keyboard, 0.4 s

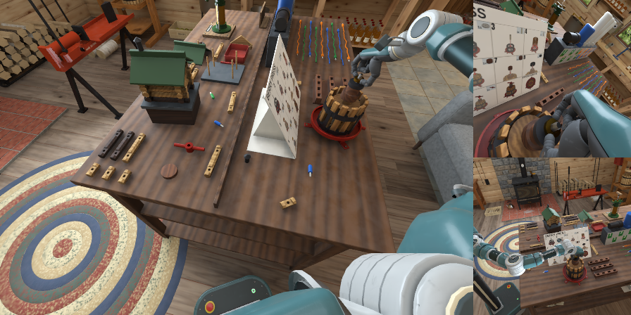R 408 397 597, -1 100 0, -23 0 97, 13, tips 17 27 107, 18 65 107, 6 45 64, -10 42 57, -22 41 52. Base. Camera 630, 0 82 58, 100 0 0

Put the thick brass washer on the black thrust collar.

> f3 x13
